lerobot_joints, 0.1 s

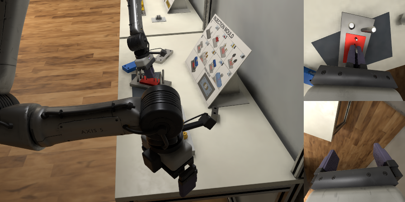R joints -20 35 11 115 38 -92 141, 308 -429 275, 8 4 -100, 71 -70 3, 94. L joints 8 52 -89 96 -15 -38 -97, 176 290 65, 32 -11 -94, -32 -95 0, 3. Torso joints 754. Base. Camera 327 -777 738, -11 78 -61, 99 11 -4
{"right_j1.pos": -19.6, "right_j2.pos": 34.6, "right_j3.pos": 10.6, "right_j4.pos": 115.0, "right_j5.pos": 38.1, "right_j6.pos": -91.7, "right_j7.pos": 140.6, "right_grip.pos": 100, "left_j1.pos": 8.4, "left_j2.pos": 52.4, "left_j3.pos": -89.0, "left_j4.pos": 96.2, "left_j5.pos": -15.3, "left_j6.pos": -38.4, "left_j7.pos": -97.2, "left_grip.pos": 4, "t1.pos": 753.5, "forward.pos": 0.0, "left.pos": 0.0, "turn_left.pos": 0.0}

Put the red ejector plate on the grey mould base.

{"right_j1.pos": -19.6, "right_j2.pos": 34.6, "right_j3.pos": 10.6, "right_j4.pos": 115.0, "right_j5.pos": 38.1, "right_j6.pos": -91.7, "right_j7.pos": 140.6, "right_grip.pos": 100, "left_j1.pos": 8.4, "left_j2.pos": 52.4, "left_j3.pos": -89.0, "left_j4.pos": 96.2, "left_j5.pos": -15.3, "left_j6.pos": -38.4, "left_j7.pos": -97.2, "left_grip.pos": 15, "t1.pos": 753.5, "forward.pos": 0.0, "left.pos": 0.0, "turn_left.pos": 0.0}
